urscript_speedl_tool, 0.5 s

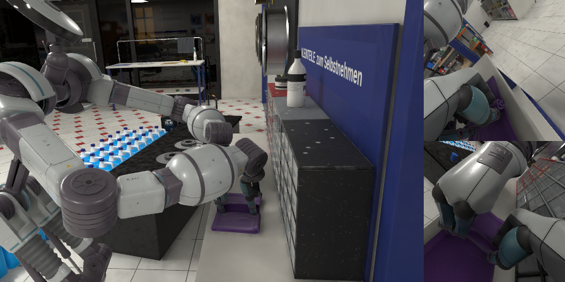R 114 567 1016, 13 99 -3, 15 1 99, 0, tips 23 42 154, 28 66 156, 9 56 78. L 14 568 1030, 20 98 -3, 15 0 99, 0, tips 21 -46 153, 24 -71 155, 9 -55 79. Camera 1422, -1 31 95, 100 5 0

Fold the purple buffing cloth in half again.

speedl(in_tool([-0.017, -0.018, -0.122, 0.00, 0.00, 0.00]), a=5) # right
rq_move(255) # right
set_thumb([0.000, 0.000, 0.000]) # right
set_index([0.000, 0.000, 0.000]) # right
set_middle([0.000, 0.000, 0.000]) # right
speedl(in_tool([-0.024, -0.016, -0.121, 0.00, 0.00, 0.00]), a=5) # left
rq_move(255) # left
set_thumb([0.000, 0.000, 0.000]) # left
set_index([0.000, 0.000, 0.000]) # left
set_middle([0.000, 0.000, 0.000]) # left
